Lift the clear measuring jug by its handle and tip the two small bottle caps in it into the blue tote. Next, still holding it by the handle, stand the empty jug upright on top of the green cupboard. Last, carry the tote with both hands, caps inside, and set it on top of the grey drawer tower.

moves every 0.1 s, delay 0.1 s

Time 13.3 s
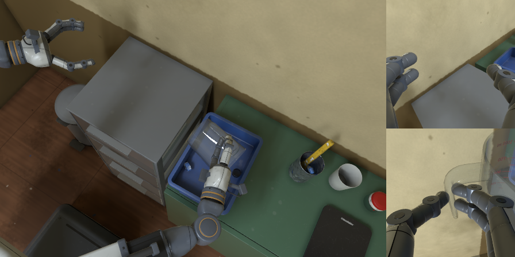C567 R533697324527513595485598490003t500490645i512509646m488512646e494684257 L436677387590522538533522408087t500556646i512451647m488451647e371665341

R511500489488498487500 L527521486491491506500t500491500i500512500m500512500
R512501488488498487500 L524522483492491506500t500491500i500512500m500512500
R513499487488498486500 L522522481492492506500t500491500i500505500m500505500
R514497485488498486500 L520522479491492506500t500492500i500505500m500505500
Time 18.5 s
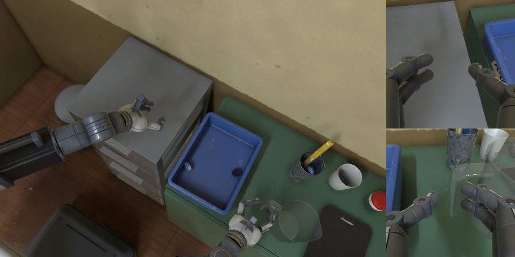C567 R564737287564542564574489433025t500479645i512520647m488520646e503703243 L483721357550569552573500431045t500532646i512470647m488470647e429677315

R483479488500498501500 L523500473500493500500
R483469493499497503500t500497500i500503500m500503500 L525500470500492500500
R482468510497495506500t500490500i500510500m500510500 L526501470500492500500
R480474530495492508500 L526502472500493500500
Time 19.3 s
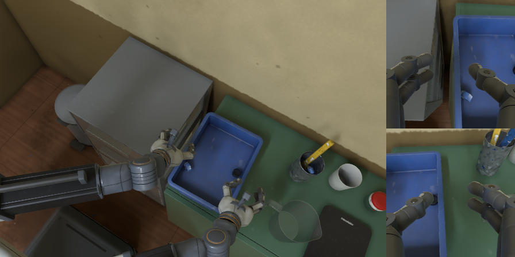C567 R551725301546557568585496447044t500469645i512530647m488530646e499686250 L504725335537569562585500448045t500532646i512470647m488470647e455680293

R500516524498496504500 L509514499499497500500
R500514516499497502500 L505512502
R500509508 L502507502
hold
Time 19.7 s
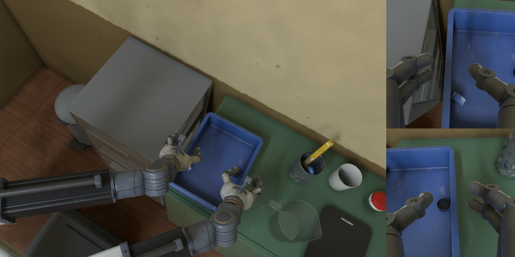C567 R551732310538561569587500451044t500469645i512530647m488530646e505689259 L508732335535570562587500451045t500532646i512470647m488470647e462685291

hold
hold
R500507501t500502500i500497500m500498500 L500508503t500497500i500503500m500503500
R501517502t500505500i500495500m500496500 L502517505i500502500m500502500
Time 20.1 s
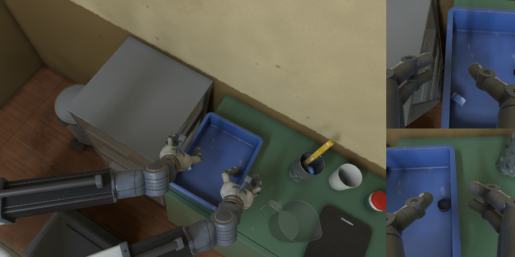C567 R552733311538561569587500452044t500469645i512530647m488530646e505690260 L508732335535570562587500451045t500532646i512470647m488470647e462686292

R501522504499501500500 L503522506501500500500t500490497i500508498m500508498
R501523504t500505500i500495500m500496500 L503523505t500495500i500505500m500505500
R501521503t500504500i500496500m500496500 L502522505t500496500i500504500m500504500
R501519502t500504500i500495500m500496500 L501519504t500498500
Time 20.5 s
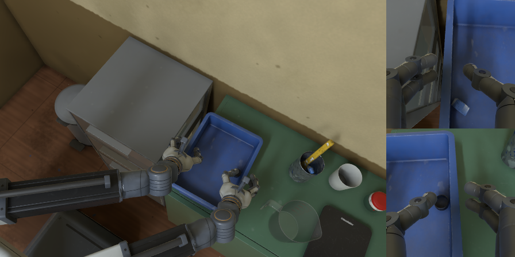C567 R553743312539562568587500451034t500474645i512525647m488526646e506698262 L510743337535569563587501451031t500524645i512476646m488476646e464694293

R500515502t500504500i500495500m500496500 L501515503t500490497i500508498m500508498
R500511502t500504500m500496500 L500511502t500497500i500504500m500504500
R500505501t500500501i500499500m500499500 L499506501t500495499i500505499m500505499
Rt500504499i500496499m500497500 L499501500t500502502i500500501m500500501
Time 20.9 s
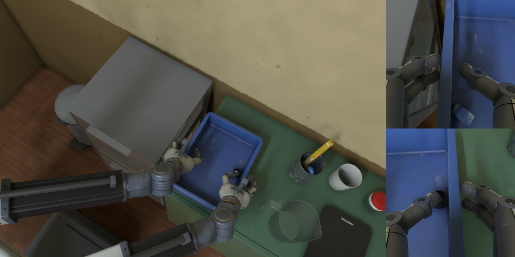C567 R553750313539562568587500451025t500479645i512520647m488522646e507704263 L511750339535569563587501451021t500519644i512481646m488481646e465701295

Rt500501500i500499500 Lt500496499i500503499m500503499
Rt500505499i500497499 Lt500500502i500501501m500501501
Rt500502500i500497500m500498500 Lt500497501i500503501m500503501
Rt500504500i500495500m500496500 Lt500498501i500503501m500503501
Rt500504500i500501500 Lt500496500i500504500m500504500
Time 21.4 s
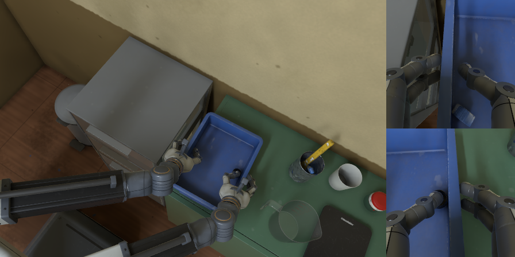C567 R553750313539562568587500451019t500482645i512517646m488519646e508704263 L511750339535569563587500451018t500517645i512482646m488482646e465701295

Rm500496501 Lt500495500i500500499m500505500
Rt500504501m500496501 Lm500505500
Rt500504500m500496500 Lt500496500i500499500m500505500
Rt500504500m500494499 Lt500495500m500505500
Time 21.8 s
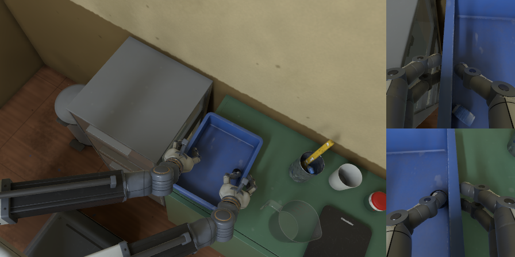C567 R553750313539562568587500451013t500486645i512518646m488515647e508704263 L511750339535569563587500451010t500512645i512482646m488487647e465701295

Rt500505500m500494500 Lm500505500
Rm500495500 Lt500501500m500505500
Rt500499500m500495500 Lt500496498i500504499m500502499
Rt500503499i500499500m500498499 Lt500488494i500510497m500508496
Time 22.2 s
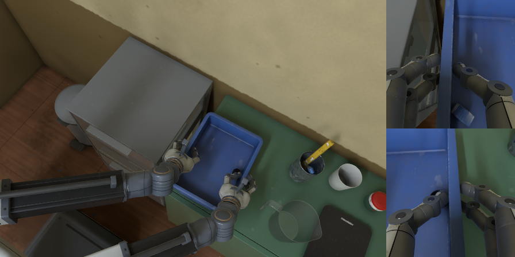C567 R553750313539562568587500451007t500490646i512519646m488509647e507704263 L511750339535569563587500451006t500510646i512481647m488492647e466701295

Rt500511495i500492498m500493497 Lt500479489i500516494m500513493
Rt500520490i500486495m500488494 Lt500478488i500517493m500514492
R499497500t500522488i500484494m500485493 L498497500m500514493
R499492500m500486493 L498492500
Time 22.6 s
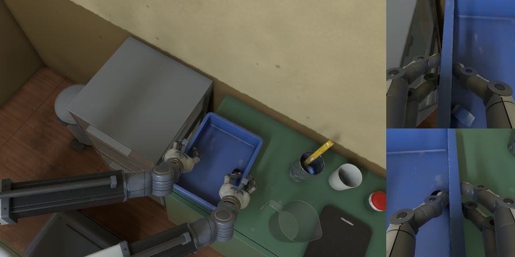C567 R553750313539562568587500451003t500492645i512517646m488506646e507704263 L511750339535569563587500451002t500508645i512484646m488494646e466701295

R499485499i500484494m500485493 L498485500
R499476499 L498477500
R499470499 L498471499
R499467500 L498467499
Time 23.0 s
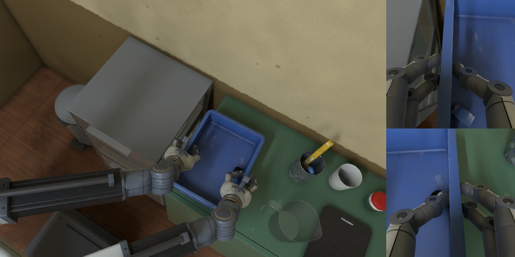C567 R553744313539562568587500451002t500492645i512516646m488506646e507700263 L511743339535569563587500451002t500508645i512484646m488494646e465697295

R499468500 L498469500
R499479500 L498480500
R499491499 L499492500
L499497500
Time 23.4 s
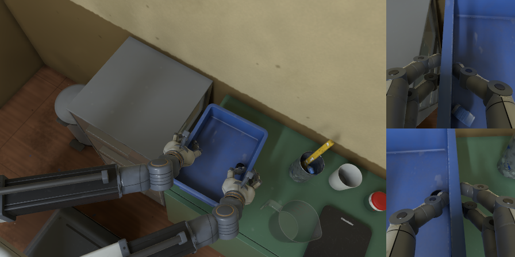C567 R553734313539562568587500451002t500492645i512516646m488506646e507691263 L511733339535570563587500451002t500508645i512484646m488494646e465687295

hold
R497498501 L496497501
R489496509 L488496509
R479493518 L479494519
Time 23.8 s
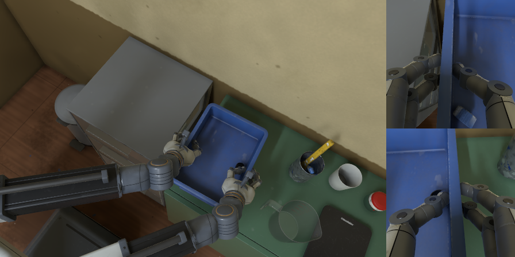C567 R552734314539562568587500451002t500492645i512516646m488506646e507691263 L510733339535569563587500451002t500508645i512484646m488494646e465687295

R470492526 L470494527
R465493530 L466494531500501499500
R464494532500501500500 L464494533
R463494534 L463494534
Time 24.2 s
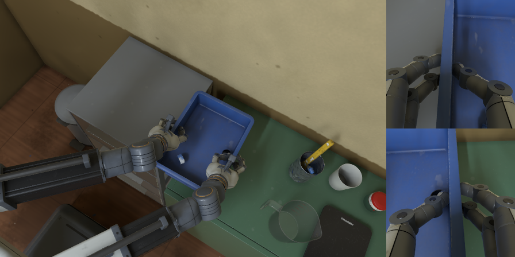C567 R540732326539562568587500450002t500492645i512516646m488506646e496689271 L498731352536569562587499450002t500508645i512484646m488494646e454686304

R462495534 L463495534
R462496533 L463496534
R463497533501500500500 L464497534501501501500
R463497533 L464497534
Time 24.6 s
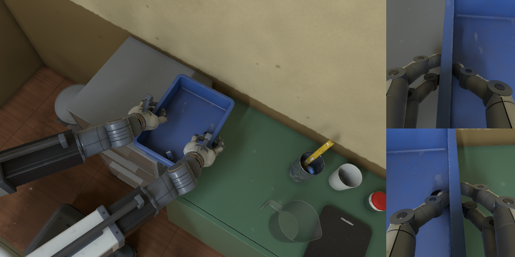C567 R524731341540562568586500450002t500492645i512516646m488506646e483688283 L482730367536569562587500450002t500508645i512484646m488494646e440684316

R463497533 L464498534
R462498533 L464498534
R462498533500501500500 L464498534500501500500
R463498533 L464498533
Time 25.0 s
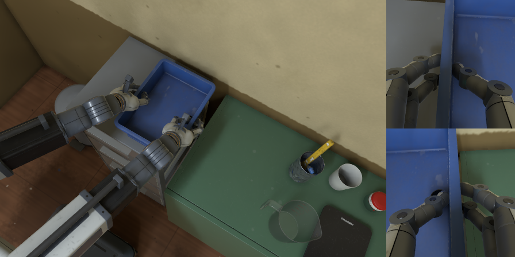C567 R509731356540562568586500449002t500492645i512516646m488506646e470688294 L467730383537569562586500449002t500508645i512484646m488494646e426684328

R463499532 L465499532
R465501530 L467502531
R469506527 L471506528501501500500
R473510523501501500500 L475509523
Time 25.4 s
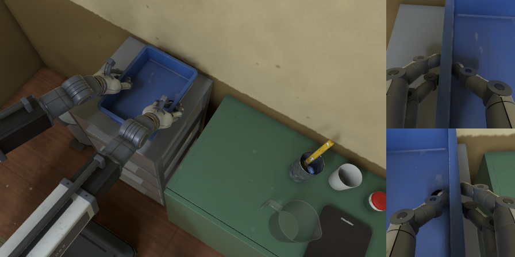C567 R494732370541562567586500448002t500492645i512516646m488506646e458688307 L452732397537569562586500448002t500508645i512484646m488494646e413685341

R479512517 L481512517
R485512511 L486513511500500500500
R492512506500499500500 L492512505
R496510501 L497510501
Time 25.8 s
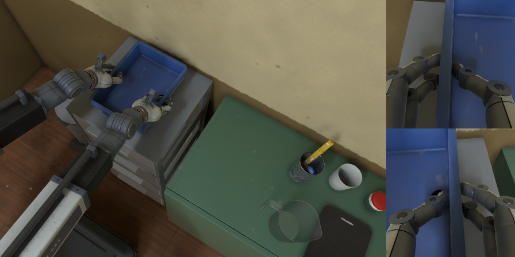C567 R486738377542562567585500447002t500492645i512516646m488506646e451693314 L445738405538569562585500448002t500507645i512483646m488493646e406690348

R499505499 L500505499
hold
Rt500520489i500483493
R499498499 Lt500481490i500518493
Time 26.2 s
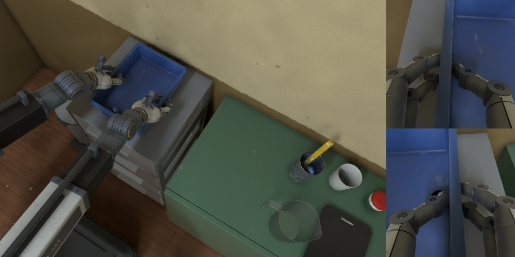C567 R486741377541562567585500448002t500492645i512517646m488506646e451696315 L445740405538569562585500448002t500507644i512483646m488493646e406692349

L499498499
hold
hold
hold
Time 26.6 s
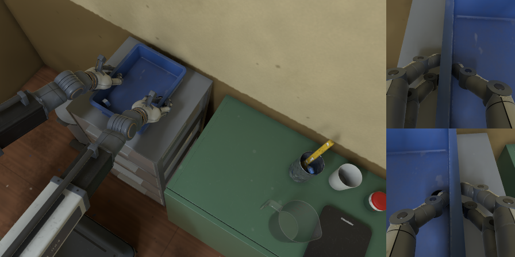C567 R486741377541562567585500448002t500492645i512517646m488506646e451696315 L445740405538569562585500448002t500508645i512483646m488494646e406692349

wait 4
Rt500519490i500484493m500486493 Lt500482490i500517493
R499499499t500509496i500492497m500493497 Lt500491496i500508497m500507497
Rt500499500i500500501m500500501 Lt500501500i500500501m500500501
Rt500498500i500502500m500502500 Lt500502500i500498500m500498500
Rt500497500i500503500m500503500 Lt500503500i500497500m500497500
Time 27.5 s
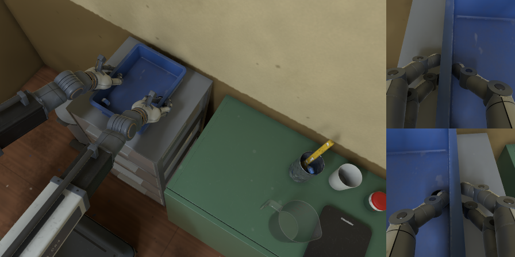C567 R486740377541562567585500448005t500491645i512518647m488507647e451696315 L445740405538569562585500448005t500509645i512482647m488492647e406692348

Rt500497499i500503499m500504499 Lt500503499i500497499m500496499
Rt500489500i500508500m500512500 Lt500511500i500492500m500489500
Rt500489500 Li500493500m500489500
Ri500504500 Lt500508501i500497500
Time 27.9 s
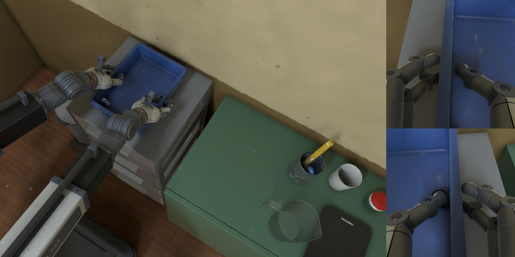C567 R486741377541562567585500448018t500484645i512523646m488515646e450696315 L445740405538569562585500448018t500516645i512477647m488486646e406692348

Ri500499500m500504500 Li500502500
Rt500497500i500497500m500503500 Lt500503500m500497500
R500494498t500490500i500505500m500510500 L499496499t500511500i500494500m500489500
R500489496 L497491498t500510500i500493500
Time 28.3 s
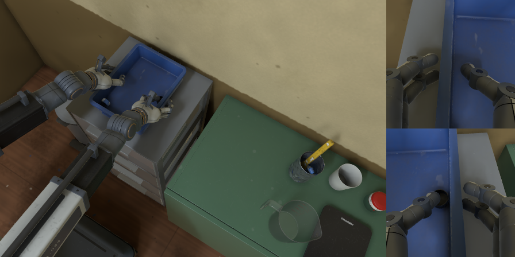C567 R486741377541562567585500448028t500477645i512524646m488521647e451696315 L445740405538569562585500448027t500522645i512477647m488479646e406692348

R498480493 L495480494
R494469489 L493469490
R491461485 L491462485
R489459482m500501500 L489459482
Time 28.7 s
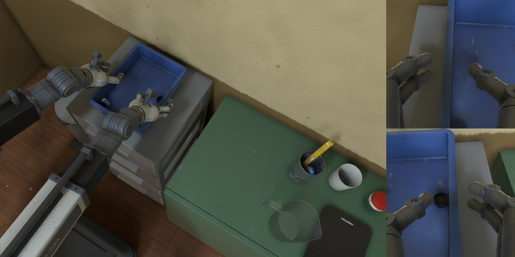C567 R484730374541562567585500448044t500469645i512530646m488530647e449689312 L442730402538569562585500448044t500531645i512470647m488469646e404686346

R489462482 L489463482
R490469484 L490469484
R493480490 L493480489
R497491496 L497491495
